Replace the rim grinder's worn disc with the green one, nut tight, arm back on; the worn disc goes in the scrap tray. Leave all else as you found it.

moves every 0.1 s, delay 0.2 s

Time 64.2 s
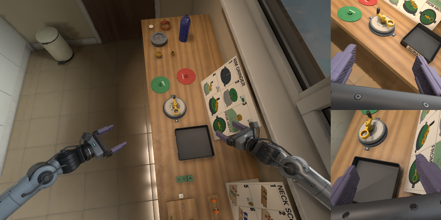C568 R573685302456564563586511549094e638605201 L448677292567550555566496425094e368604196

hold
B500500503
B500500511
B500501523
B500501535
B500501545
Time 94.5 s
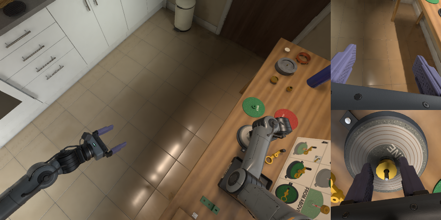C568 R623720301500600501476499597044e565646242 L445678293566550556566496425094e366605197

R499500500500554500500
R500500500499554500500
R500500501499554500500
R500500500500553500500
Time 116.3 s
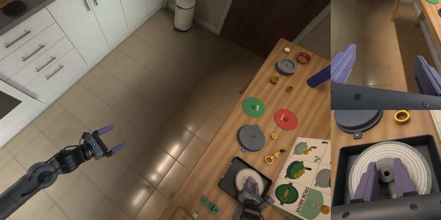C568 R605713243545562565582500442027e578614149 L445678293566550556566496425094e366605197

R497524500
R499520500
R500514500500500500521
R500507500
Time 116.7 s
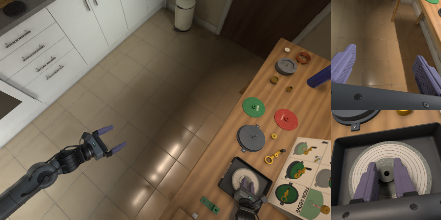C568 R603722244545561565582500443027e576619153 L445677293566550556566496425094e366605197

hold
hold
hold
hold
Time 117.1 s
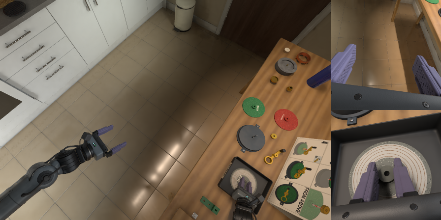C568 R603726244545561565582500443027e575622155 L445678293566550556566496425094e366605197

hold
hold
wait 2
R500493500
R501484502
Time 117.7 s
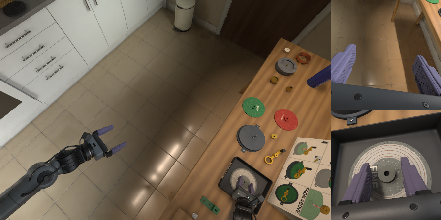C568 R603726244545561565582500443048e575622155 L445678293566550556566496425094e366605197

R505476512e504490493
R508471525501499500503e507494497
R511472536
R514476542501499499500
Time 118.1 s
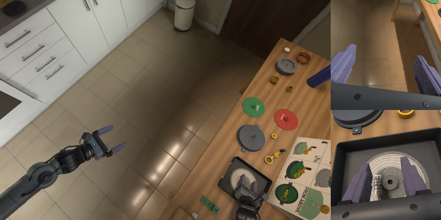C568 R605718247545561565582500443048e576619153 L445678293566550556566496425094e366605198

R515482547501498499500
R516487548501498499500
R516491549
R515494549501499499500
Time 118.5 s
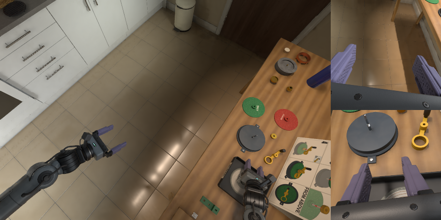C568 R611708266544560567583500445051e582622157 L445678293566550556566496425094e366605197

R516496549502499499500e510521531
R516498548e509520533
R516500548501499500500e510518536
R515501549501498499500e511517538
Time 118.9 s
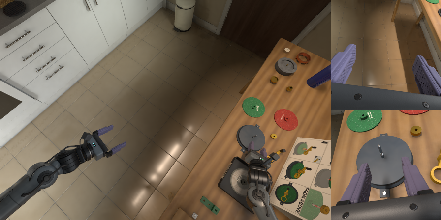C568 R618706288544558569584500446051e588631170 L445678293566550556566496425094e366605197

R515503549501498499500e510516540
R516504548e508514542
R516506548501499500500e506511544
R515507548501498499500e505509546
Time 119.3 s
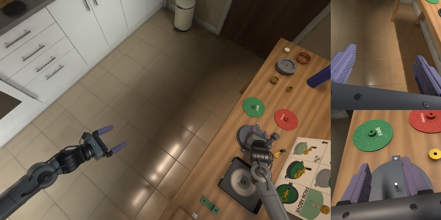C568 R625707310543556571585500448051e593639187 L445677293566550556566496425094e366605197

R515509547
R515510546501499500500
R514511544501499500500
R512511539501499499500
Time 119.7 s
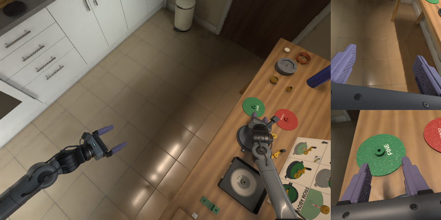C568 R632711331542555572586500449051e595643208 L445678293566550556566496425094e366605197

R509509530
R506508521500499500500
R504505511
hold
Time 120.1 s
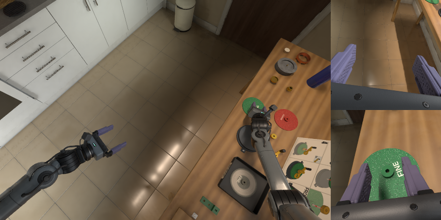C568 R636715347542553574587500451051e595643228 L445678293566550556566496425094e366605197

hold
hold
R502505506
R505511510
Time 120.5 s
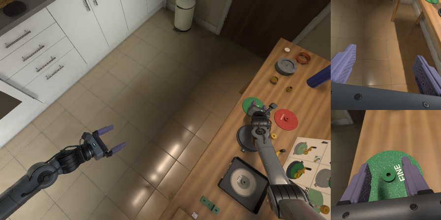C568 R637716349541553574587500451051e595642232 L445678293566550556566496425094e366605197

R504516509
R502520504
R500519501
R500514500
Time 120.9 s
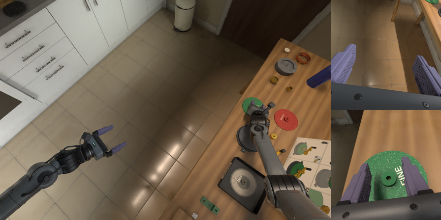C568 R639722352541553574587500451051e593641240 L445678293566550556566496425094e366605197

R500507500
hold
hold
R500500500500500500460
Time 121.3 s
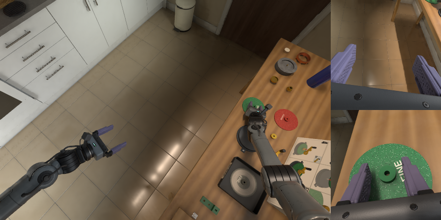C568 R639727352541553574587500451051e591639247 L445678293566550556566496425094e366605197

R500500500500500500460
R500500500500500500460
hold
R500500500500500500460
R500500500500500500470
hold
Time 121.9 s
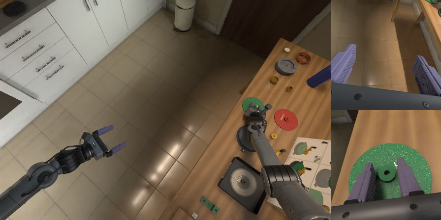C568 R639727352541553574587500451030e591639247 L445678293566550556566496425094e366605197

hold
R500494500
R500486499
R500475493500501500500
R497465486500502500500
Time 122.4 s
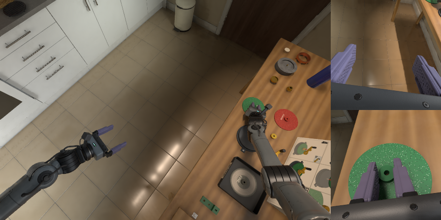C568 R639726352541553574587500451026e591640246 L445678293566550556566496425094e366605197

R493463476501502500500
R489465467501502500500
R488473459501503500500
R487481454500503500500
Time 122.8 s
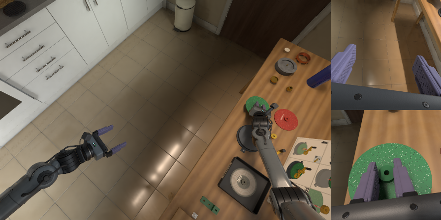C568 R637712346543554572586500449026e597642227 L445678293566550556566496425094e366605197

R486491451500503500500
R485497450501503499500
R485503452501502499500e490495459
R487506455500502500500
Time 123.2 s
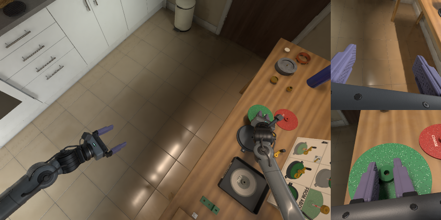C568 R631703326546554570584500445026e599641204 L445678293566550556566496425094e366605197

R490507464500502500500
R493506474500502500500
R496504486
hold
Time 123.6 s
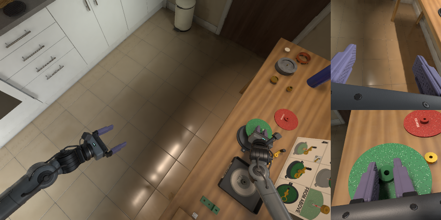C568 R625705306548554569582500443026e596638188 L445678293566550556566496425094e366605197

hold
R500499501
hold
R500501500
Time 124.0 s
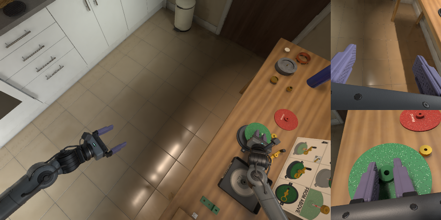C568 R624706303549554569581500442026e595637186 L445678293566550556566496425094e366605197

R500503500
R500505500
R500508500
R500512500
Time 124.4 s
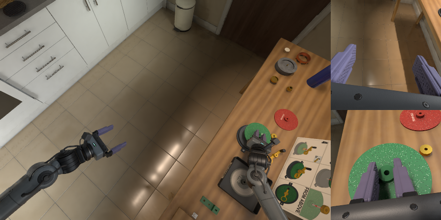C568 R624707303549554569581500442026e595637186 L445678293566550556566496425094e366605197

R500516500
R499518499
R499519500
R500518500
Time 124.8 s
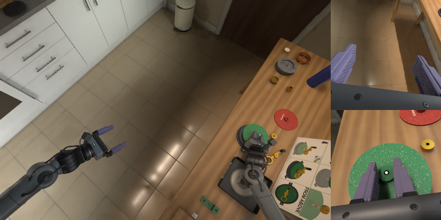C568 R624713303549554569581500442026e594639188 L445678293566550556566496425094e366605197

R500515500
R500509500
hold
R500500499500500500500
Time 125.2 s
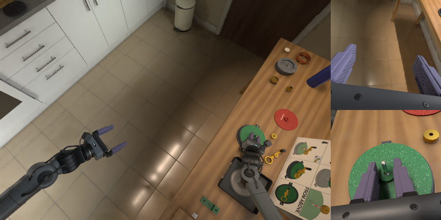C568 R624721303549554569581500442026e592641192 L445678293566550556566496425094e366605197

hold
R500501500500500500524
hold
hold
hold
